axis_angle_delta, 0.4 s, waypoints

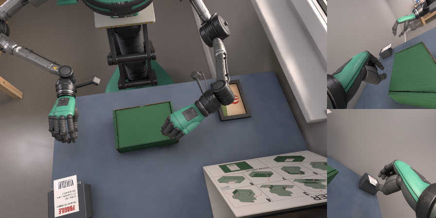R 612 -206 961, 78 -3 -62, 62 3 78, 20, tips 15 29 124, 21 64 126, 4 64 125, -12 64 122, -28 67 109. L 640 110 960, 18 -44 -88, -34 81 -48, 3, tips 15 -34 124, 16 -60 125, 6 -44 74, -10 -40 66, -22 -39 59. Base. Camera 844 66 1626, -40 6 -92, 15 99 0

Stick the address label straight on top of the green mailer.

right position: 5.8 -6.1 -1.2; rotation: 0.28 0.51 0.81 6.7; gripper: 2.0; thumb: 0.0 0.0 0.0; index: 0.0 0.0 0.0; middle: 0.0 0.0 0.0; ring: 0.0 0.0 0.0; little: 0.0 0.0 0.0
left position: 0.0 0.0 0.0; gripper: 0.3; thumb: 0.0 0.0 0.0; index: 0.0 0.0 0.0; middle: 0.0 0.0 0.0; ring: 0.0 0.0 0.0; little: 0.0 0.0 0.0
base: 0.0 0.0 0.0
